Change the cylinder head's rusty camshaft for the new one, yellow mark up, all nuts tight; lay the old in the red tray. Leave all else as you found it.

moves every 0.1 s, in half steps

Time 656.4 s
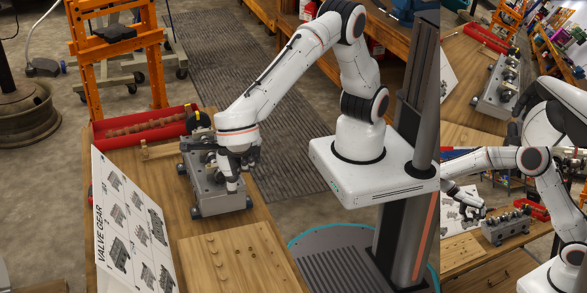C534 R493699499501600500490500600002t524549655i526584657m509561605r486557593l470556585e564609544

R522536468500404502500
R520534468498406502500
R520534468498406500500
R520534468498408500500
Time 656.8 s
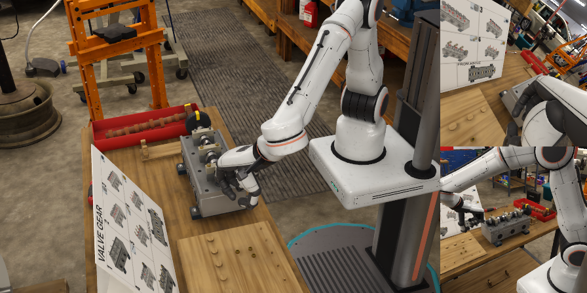C534 R497708491501600501427500568002t524549655i526584657m509561605r486557593l470556585e575603552

R518532470496410502500
R518532470496412502500
R518532470496416500500
R518532470496416500500
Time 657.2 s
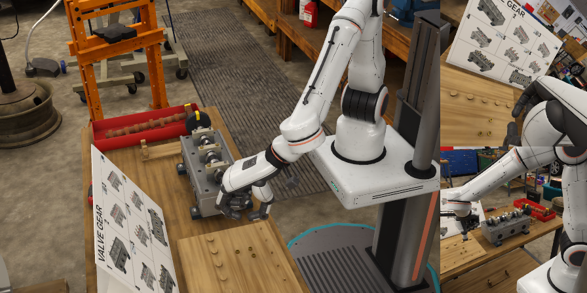C534 R500716484501600502400501509002t524549655i526584657m509561605r486557593l470556585e581599561

R516532470496416500500
R516534474496422500500
R512544480496440500500
R506544488494462500500
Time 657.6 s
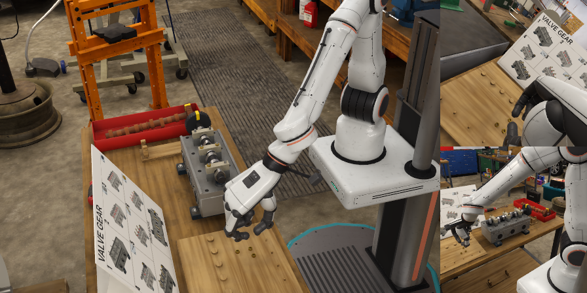C534 R503724478500600502411501455002t524549655i526584657m509561605r486557593l470556585e581599563

R502528496494482500500
R500504502496494502500
hold
hold
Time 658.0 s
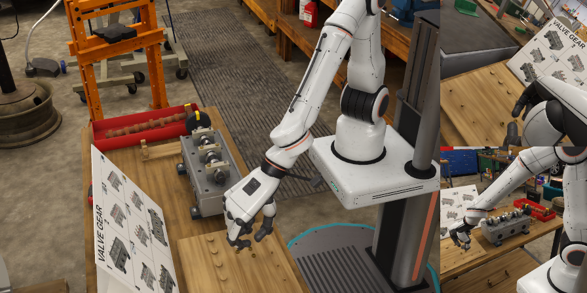C534 R504728477499600500415500447002t524549655i526584657m509561605r486557593l470556585e580599562

hold
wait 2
R498498504
hold
hold
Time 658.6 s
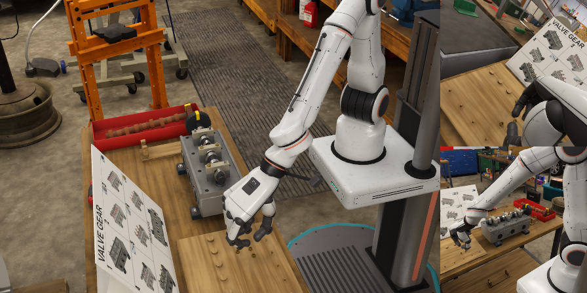C534 R503728477499600500415499447002t524549655i526584657m509561605r486557593l470556585e580599562

R504518494500506500500
R506536488500510500500
R504540490500508500500
R502530496500504500500
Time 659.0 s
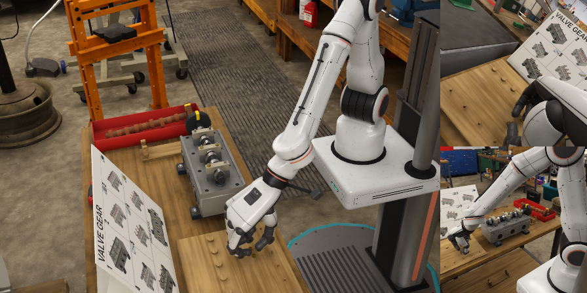C534 R504735475500600500412500452002t524549655i526584657m509561605r486557593l470556585e577601557

R502522502
R502514502
hold
hold
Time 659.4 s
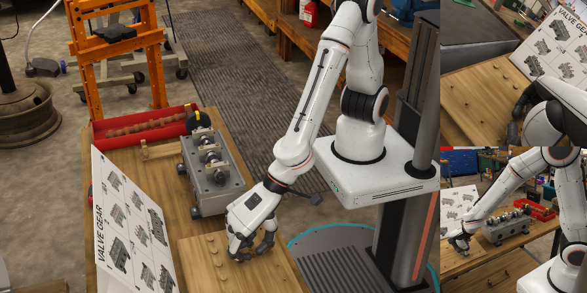C534 R504737475500600500412500452002t524549655i526584657m509561605r486557593l470556585e575602555

hold
Rt500506500i500495500
hold
Ri500495500
Rt500504500i501495500
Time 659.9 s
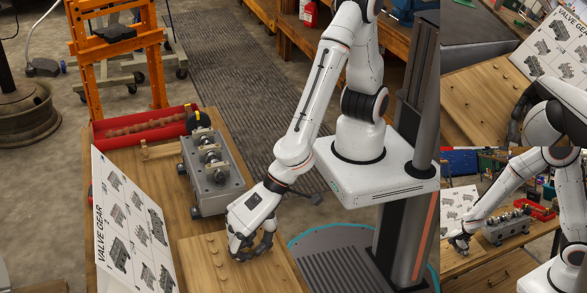C534 R504737475500600500412500452000t524554655i526580657m509561605r486557593l470556585e575602555

Rt500500499i500499499
Rt500501498i500498498m500500497r500500497l501500498
Ri500498498m500500496r500500496l501500496
Rt500503499i500497499m500500495r500500496
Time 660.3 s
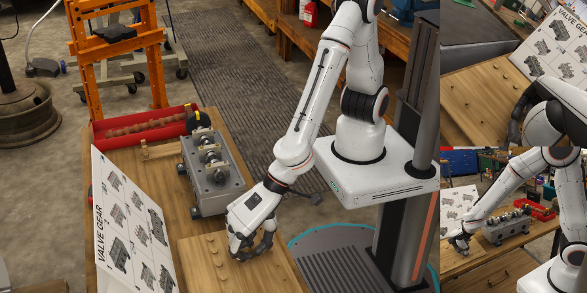C534 R504737475500600500412500452000t524554655i526579656m509562603r486557591l470556583e575602555

R500494502m500500496r500501496l500501496
R500486502m500500496r500501497
R500472506498498500500m500501497l500501498
R498460512498490500500
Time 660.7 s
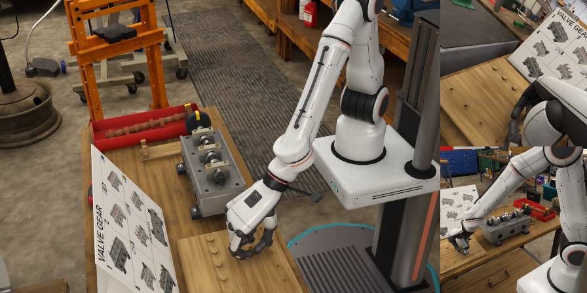C534 R504736475500600500412500452000t524554655i526579657m509562598r486558587l470557579e577601557

R496458516500484500500
R494464516500480500500
R496472516500480498500
R496478516500482498500
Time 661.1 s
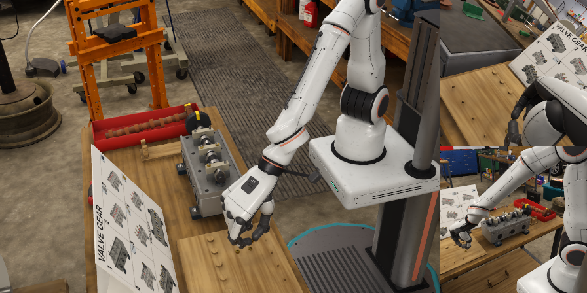C534 R503727479500600500420500440000t524554655i526579657m509563597r486558587l469557579e580599564

R496480514500484500500
R496482514500486500500
R496482514500486500500
R496482514500484500500
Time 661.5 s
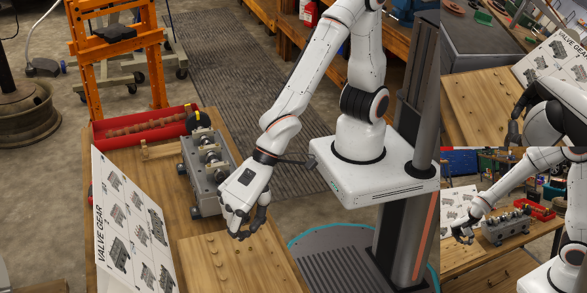C534 R502723481500600500427499432000t524554655i526579657m509563597r486558587l469557579e581598567

R496480516500482498500
R496476516500480498500
R496472518500476500500
R494470524500472500500
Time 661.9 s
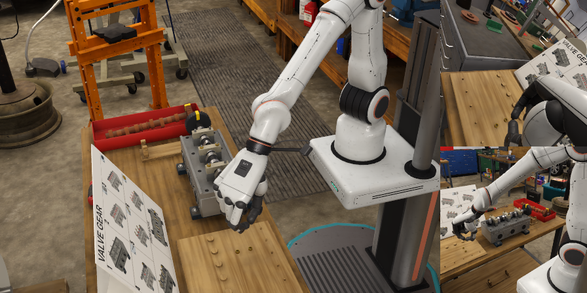C534 R501718484500600500439500421000t524554655i526579657m509563597r486558587l469557579e583598570

R492466526500468498500
R490458530500462498500
R488450536500454500500
R488444542500448498500
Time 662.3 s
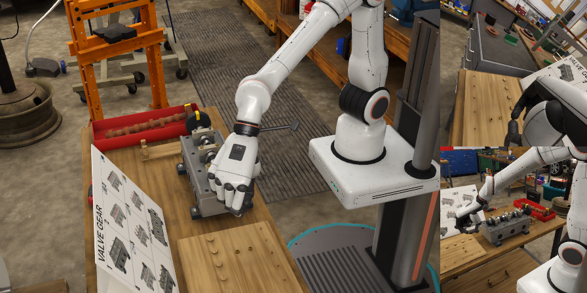C534 R499709491499600500464499407000t524554655i526579657m509563597r486558587l469557579e584597573

R486440546500446498500
R484444552502442498500
R484450556502440496500
R480466566502438496500
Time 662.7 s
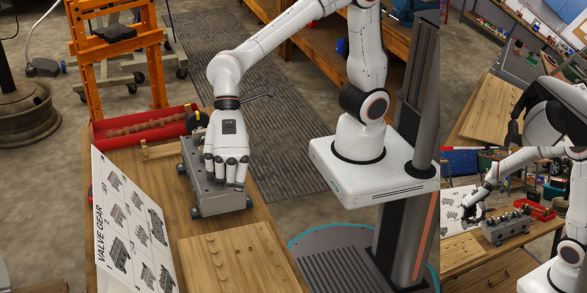C534 R496697501498600498506498400000t524554655i526579657m509563597r486558587l469557579e579598573

R476482578504434496500
R474492588506430496500
R474500592506430496500
R478506582506440494500
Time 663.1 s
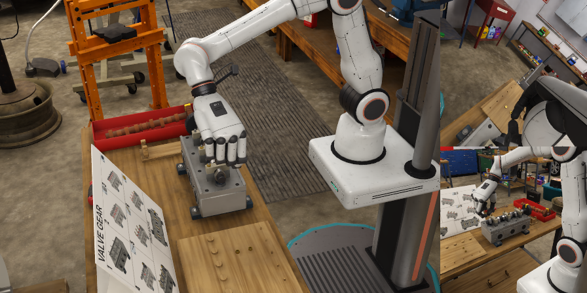C534 R490694518497600497555499417000t524554655i526579657m509563597r486558587l469557579e565602571

R482512566506452494500
R488518542506468496500
R496524522t501503498r500501499
R500520510506496498500
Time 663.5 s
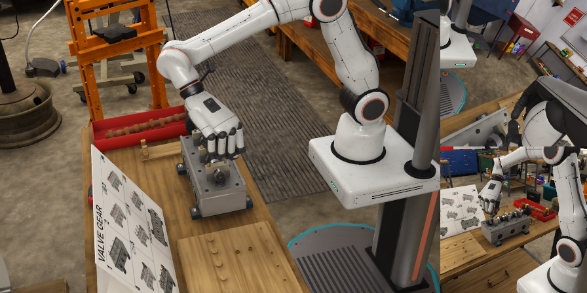C534 R487697527499600497574499433000t524554655i526579657m509563597r486558587l469557579e556605570

hold
hold
hold
hold
hold
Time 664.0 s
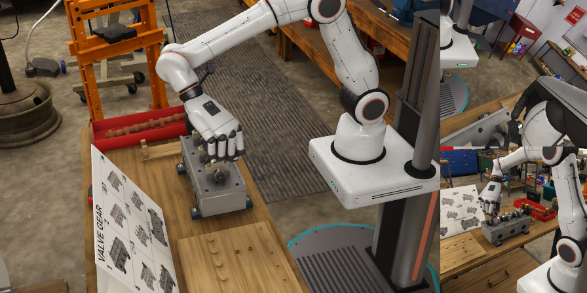C534 R487698528500600499574499433000t524554655i526579657m509563597r486559586l469557578e555606570

R504498502
hold
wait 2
R502500502t501505498i501496498m500500499l501500499
R502502502m500500497r499501498l501501498
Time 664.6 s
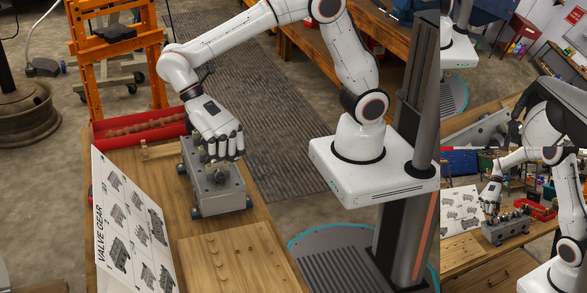C534 R488698528500600499574500433000t524554655i526579657m509563597r486559586l470557578e556606570

R502504502m500500496r499501497l500501497
R502506502r500501497l500501497
R502506502m500501498r500501497
R502504502m500501498
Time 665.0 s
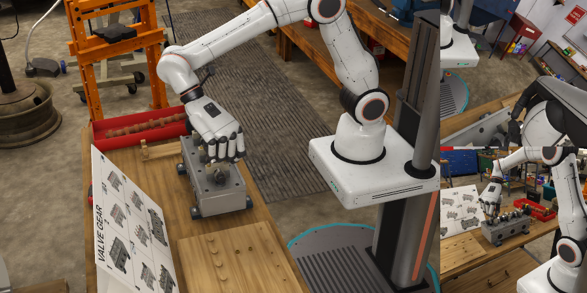C534 R488700528500600499574500433000t525554655i526579657m509563593r486560583l469558575e555606570

R502504502
R502506502
R502506502
hold
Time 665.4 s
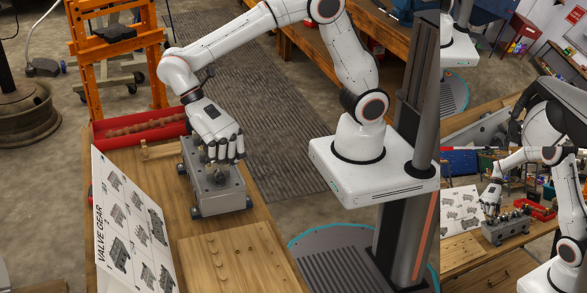C534 R488701528500600499574500433000t525554655i526579657m509564592r486560582l469558575e555606570

hold
R502500502500516500500t501506498i500495498
R500500502500538500500t501508496i501492496l500500499
R500500502500566500500t502509496m500500499r500501498l500501499
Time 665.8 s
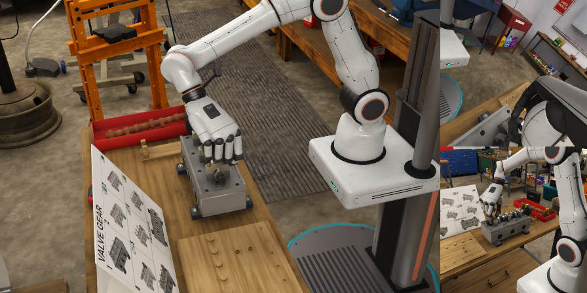C534 R487701528501600500559500419000t525554655i526579657m509564592r486560582l469558574e557605571

R500500504500590502500i502491496m500500498l500501498
R502500506500600504500
R502500506498600504500
R504500504498592504500
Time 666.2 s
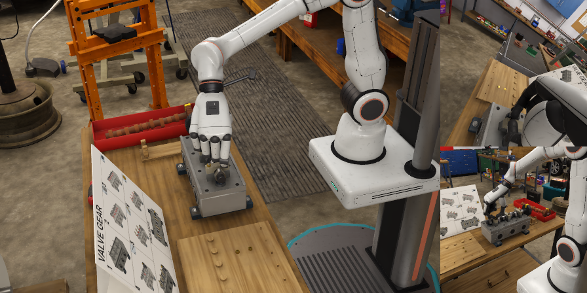C534 R487701529501600500490500401000t525554655i527579657m509564590r486561580l469559573e576599576

R504500504500584504500
R504498502500574504500
R504498502500564504500
R504500502500558504500
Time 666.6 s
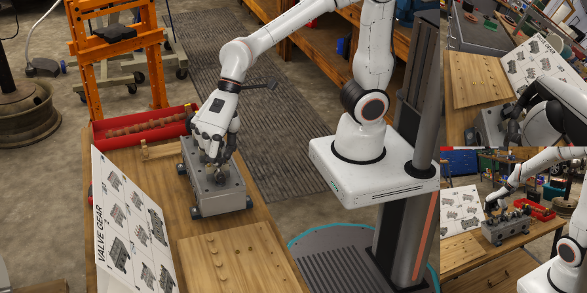C534 R487701529501600500440500420000t525554655i527578657m509564590r486561580l469559573e593597579

R504500500500552504500
R504500500500546502500
R504500500500540502500
R504500500502538502500
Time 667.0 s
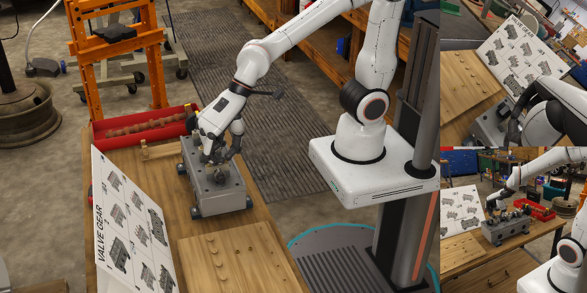C534 R487701530500600499416500445000t525554655i527578657m509564590r486561580l469559573e602597582

R504500500502536502500
R504500500502534500500
R504500500502534500500
R502500500502534502500
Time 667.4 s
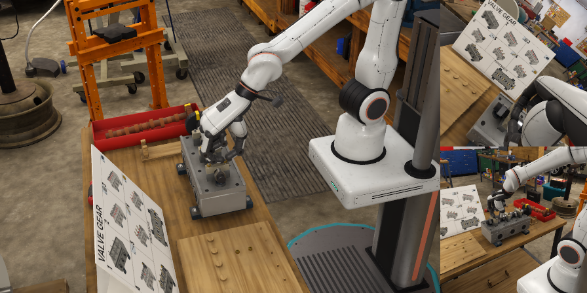C534 R488701530501600499405500469000t525554655i527578657m509564590r486561580l469559573e605598584

R502500500500536502500
R502500500500540500500
R502500500502542500500
R502500498502550500500
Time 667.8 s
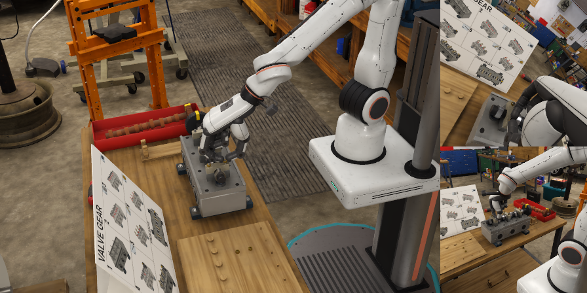C534 R488701530500600499400500501000t525554655i527578657m509564590r486561580l469559573e603598585

R504500498502558500500
R504500498502568500500
R504500498502578500500
R504502496502586498500
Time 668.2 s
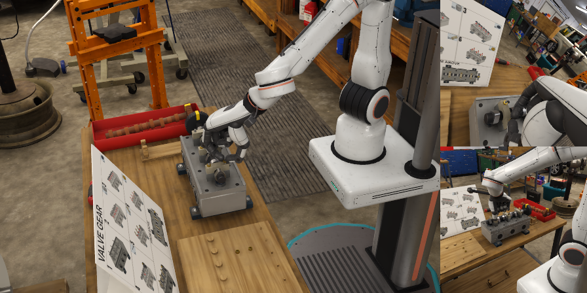C534 R489701530499600498415500553000t525554655i527579658m509564590r486561580l469559573e595597580

R504502496502590498500
R504502496502596498500
R504502496502600498500
R502502496502604496500
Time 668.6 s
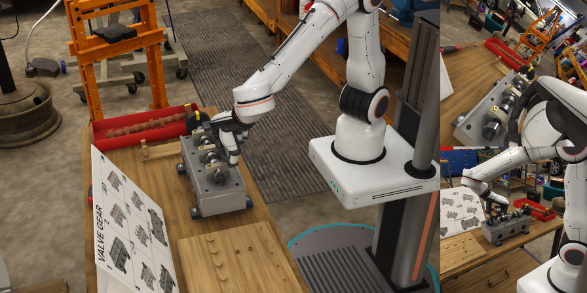C534 R490701529499600499472500596000t525554655i527579658m509564590r486561580l469559573e578599566

R500502496500606496500
R500502496500606498500
R500502498500606498500
R498502498498606498500
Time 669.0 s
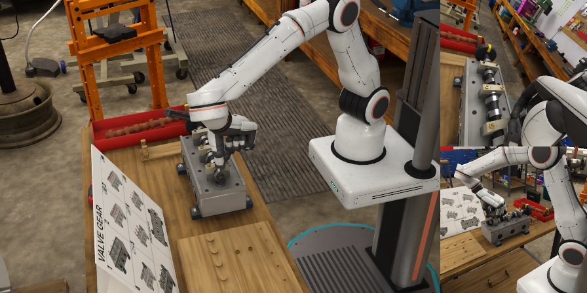C534 R490701528499600500551501586000t525554655i527579657m509564590r486561580l469559573e560607555

R498502498498608498500
R498502500498606498500
R498502500498606498500
R498502502498606498500
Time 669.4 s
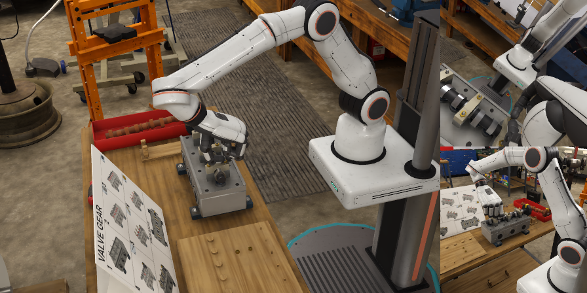C534 R489701528500600501597500522000t525554655i527578657m509564590r486561580l469559573e549612557

R498502502496602500500
R500502504496582500500
R500502504496542500500
hold
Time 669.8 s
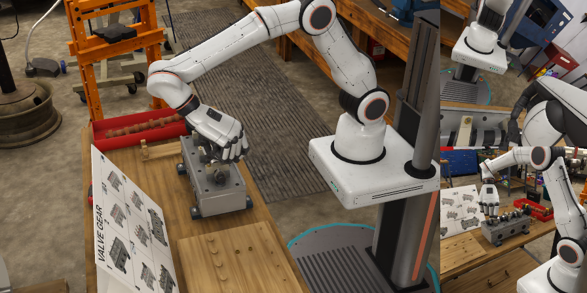C534 R488701528501600500597500475000t525554655i527578657m509564590r486561580l469559573e548611563

hold
R502498502500500500500
hold
hold
hold
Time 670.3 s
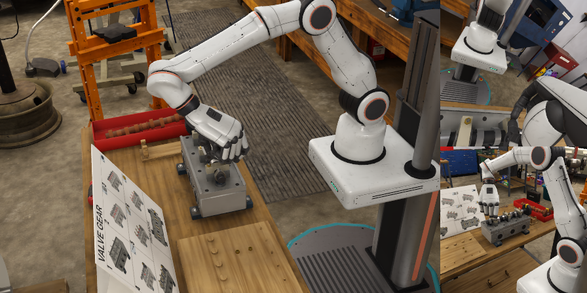C534 R488701528501600500597500475000t525554655i527578657m509564590r486561580l469559573e548610563

R502500502498490502500t501508496i501492496r499501499
R502500502498476502500t500504498i500496498r500500499
R504502504498446500500t500499500i500501500r500499500
R504502502500416500500r500500501
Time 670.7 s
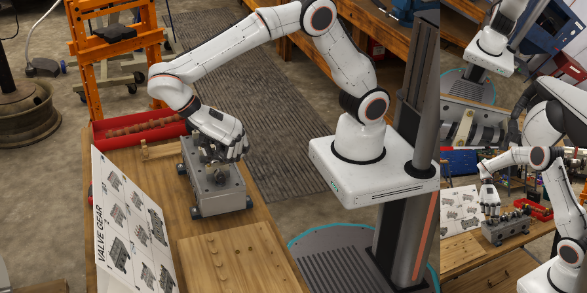C534 R488701528500600499600500496000t525554655i526578657m509564590r486561580l469559572e548611561

R504502502502402500500t500498500i500502500
R504500502502396500500t500497500i500503500
R504498502504394500500t500495500i500504500
R504498502504396500500t500497500i500504500
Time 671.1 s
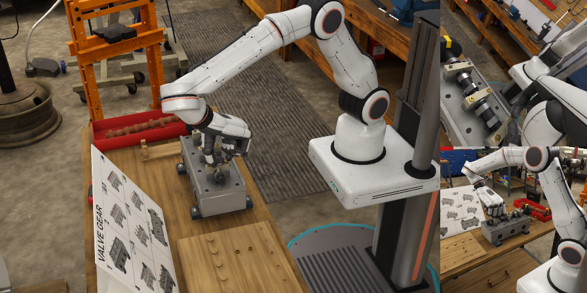C534 R489702528500600498575501566001t525551655i526582657m509564590r486561581l469559573e553610555

R504498502504394500500m500499505r500498503l500499502
R504498504502396502500m500499508r500498506l500499505
R504498504502396502500i499500500m500500508r500500506l501498505
R504496506502396502500i499499499m500500509r500499506l502496505
